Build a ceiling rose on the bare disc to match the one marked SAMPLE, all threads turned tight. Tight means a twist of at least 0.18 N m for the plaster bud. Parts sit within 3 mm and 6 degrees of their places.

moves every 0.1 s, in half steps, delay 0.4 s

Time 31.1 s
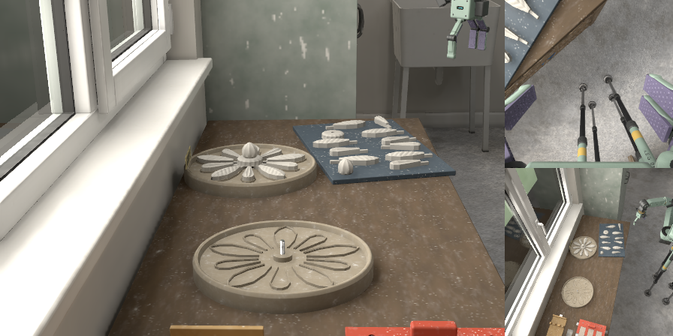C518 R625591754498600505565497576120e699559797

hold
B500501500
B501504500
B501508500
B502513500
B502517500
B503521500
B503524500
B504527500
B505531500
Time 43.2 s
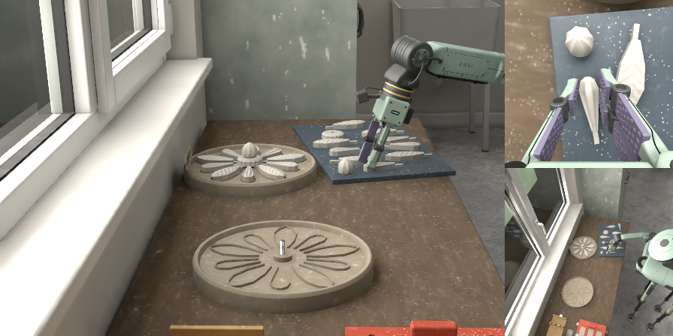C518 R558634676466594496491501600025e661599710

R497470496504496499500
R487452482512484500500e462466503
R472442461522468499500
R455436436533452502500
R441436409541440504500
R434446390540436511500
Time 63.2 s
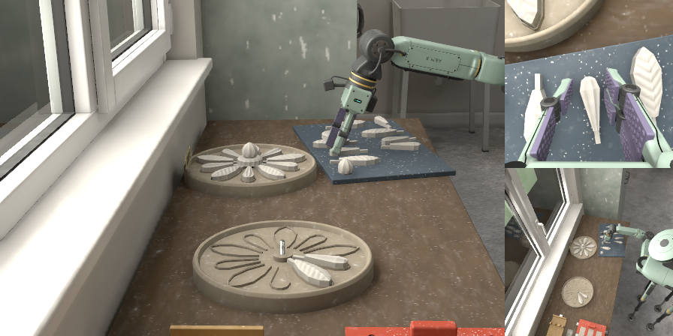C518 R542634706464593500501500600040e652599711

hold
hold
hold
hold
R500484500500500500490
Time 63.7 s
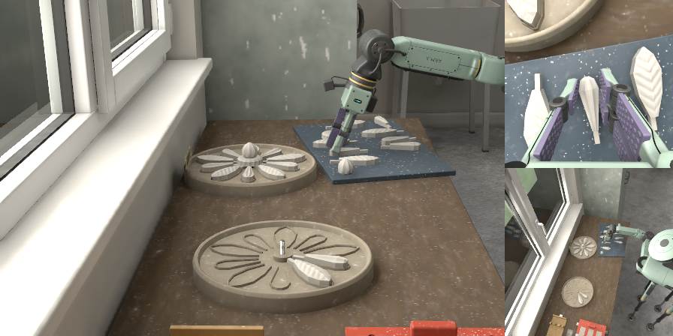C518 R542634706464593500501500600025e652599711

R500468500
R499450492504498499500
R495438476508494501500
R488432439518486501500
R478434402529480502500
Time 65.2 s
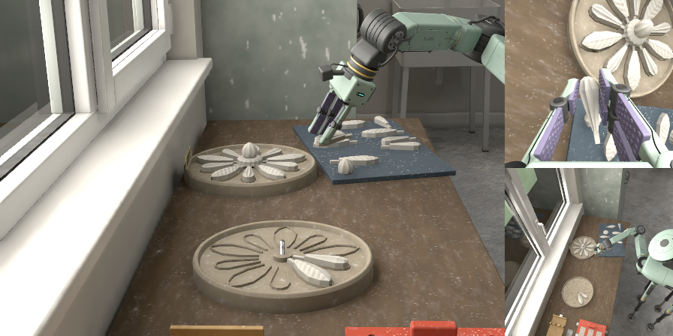C518 R530613652453587514467468589025e626575707

R469500351498468502500e398498431
R469500349498468502500
R469500347498466502500
R469498351498466502500
R472500353495466497500
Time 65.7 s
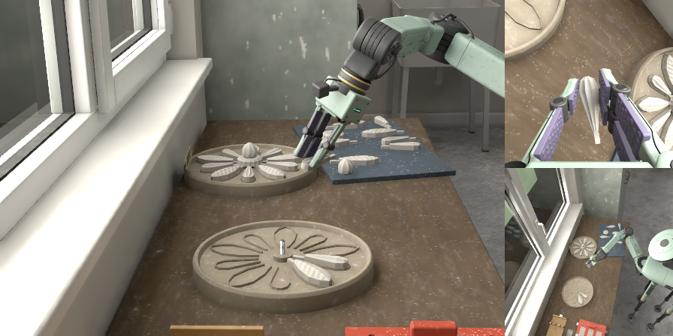C518 R522613613451587497442470576025e599572694

R471502349494466487500
R471510349493464479500
R471520351492462475500
R472534354490462471500
R474544368490464473500
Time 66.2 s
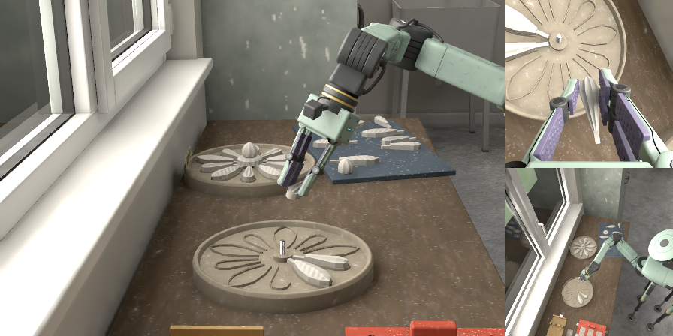C518 R514613573456588482422472555025e574571671

R481548406493472481500
R488542445496482488500
R495528478
R497518496498498498500
hold
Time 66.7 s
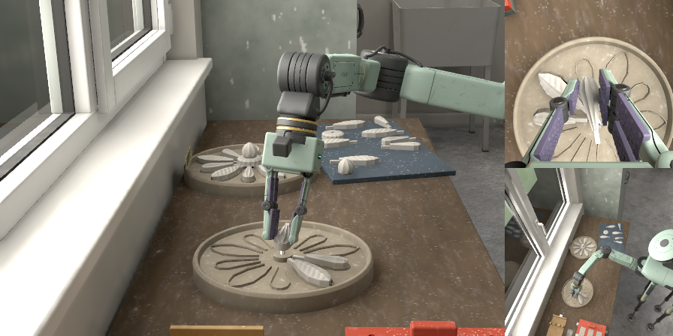C518 R507620536487593466404496527025e557580638

R498502502
hold
hold
R498512500
R498524500
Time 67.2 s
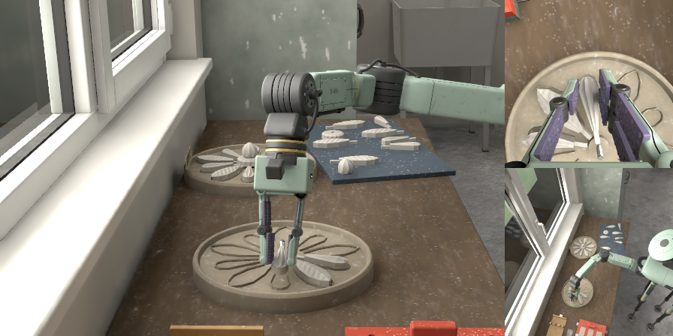C518 R506626532492593464402500522025e555585631

R500528500
R500522500
R500512500
R500508500
hold
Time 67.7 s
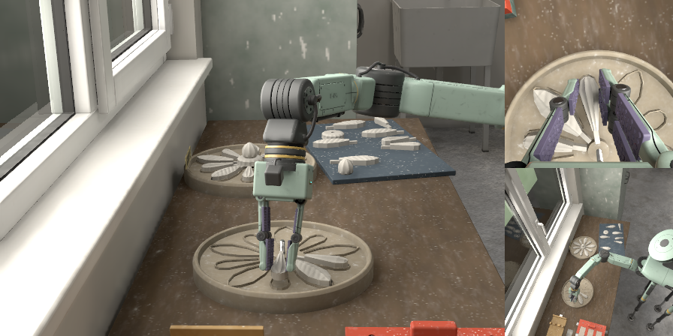C518 R506629531492593464402500522025e555586631

R500504500
hold
hold
R500500500500500500510
hold
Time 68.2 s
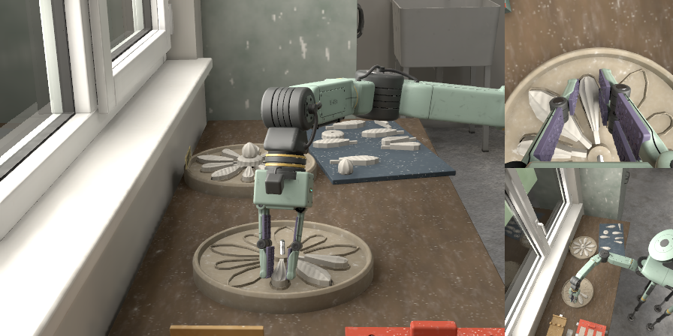C518 R506632532492593464402500522025e555588631

hold
hold
R500498500
R500488500
R501476504500502502515
R503460524501508508500e506482527
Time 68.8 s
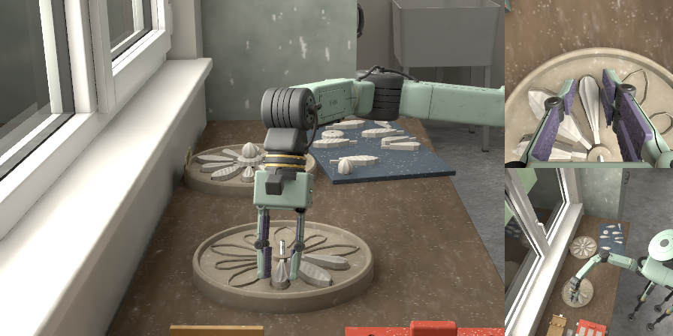C518 R506632532492593464402500522035e555588631

R505448552504516516500
R508442590506524525500
R515444621506530531500
R519454637507532533500
R520464643508532529500
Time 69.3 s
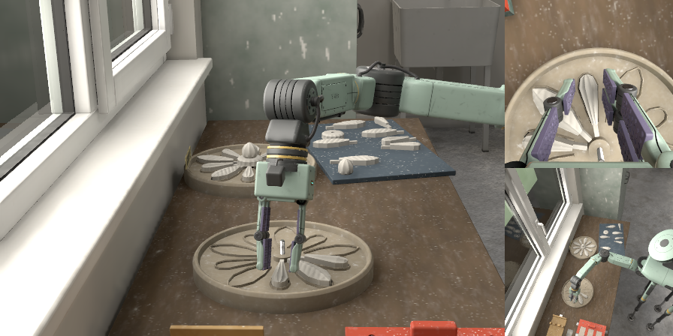C518 R506627533489593465403498524035e556586633

R520478647509530519500
R520490647505528509500e568488600
R520498645504528501500
R520502645504528497500
R520502647503528495500
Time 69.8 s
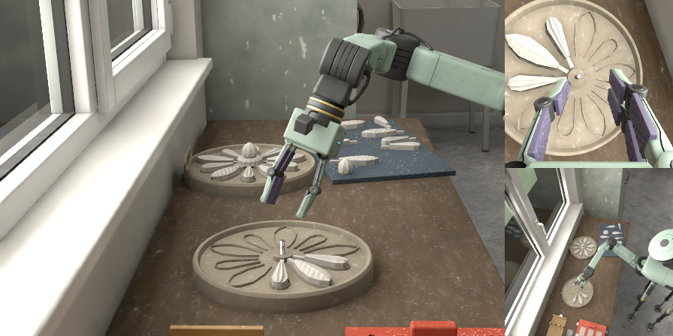C518 R510614563457587477417471547050e568572662

R522502646503528495500
R522502642504528497500
R522502642504526497500
R520500645504526497500
R520500647504528497500e589514546
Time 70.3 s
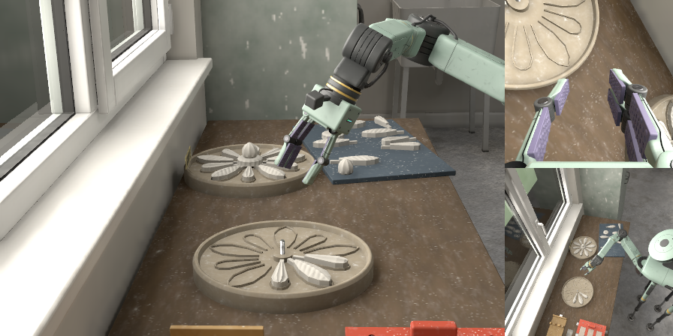C518 R516613602449586492432466565050e588571686

R522500646506530497500e586512539
R522500642506528499500e583512531
R522500642504528499500
R522500642502528500500
R522502642500526498500
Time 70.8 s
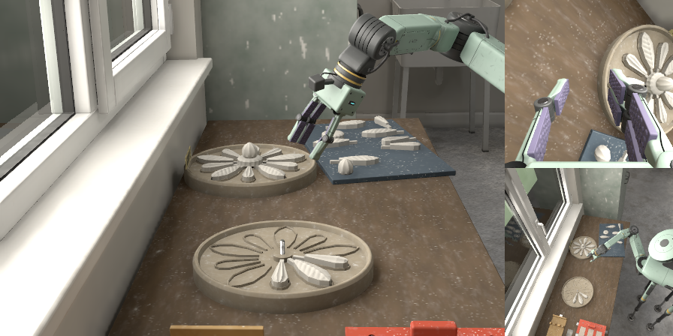C518 R522613639450587507449465579050e613573702

R522504642494524497500
R521514640483522496500
R521526638473520498500
R522542642468520500500
R523550634466518503500
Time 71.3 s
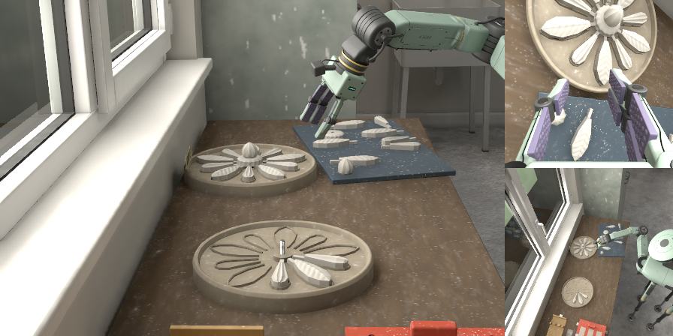C518 R529613677454587520470464588050e634577708

R518550613469516506500
R513542583475514508500
R507528548484510504500
R503514520
R498504502500502500500
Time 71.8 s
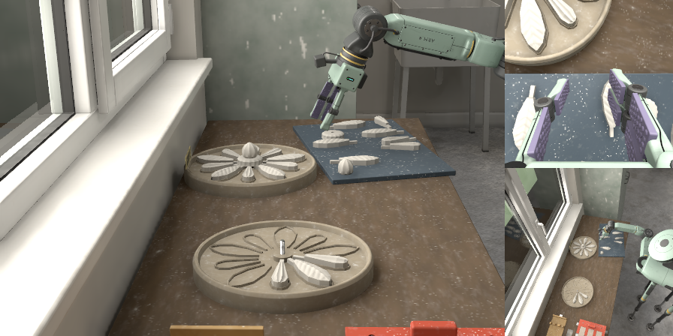C518 R535621714458591506487487598050e648590711

hold
hold
hold
R499512496500498500500
R499524494500496500500
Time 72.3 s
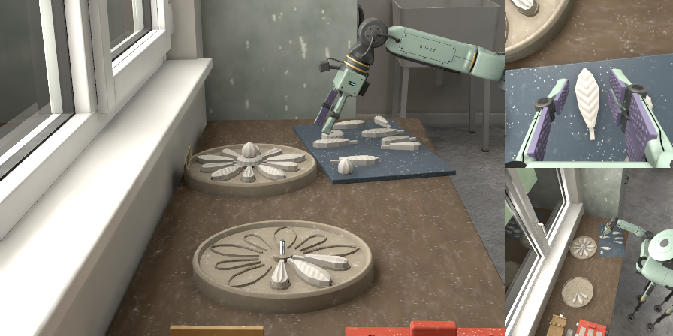C518 R537627725455589497494500600050e650598711

R499528496
R500524498500498500500
R500516500
R500510500
R500506500
